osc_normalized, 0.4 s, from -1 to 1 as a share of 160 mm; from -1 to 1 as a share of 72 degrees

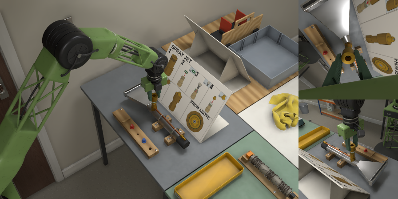R 896 64 967, 0 -1 -100, 99 -14 0, 34. Base. Camera 242 -821 2232, 38 53 -76, 81 -58 0

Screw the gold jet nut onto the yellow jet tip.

[-0.001, 0.000, -0.102, 0.000, 0.000, 0.000, 0.99, 0.000, 0.000, 0.000]
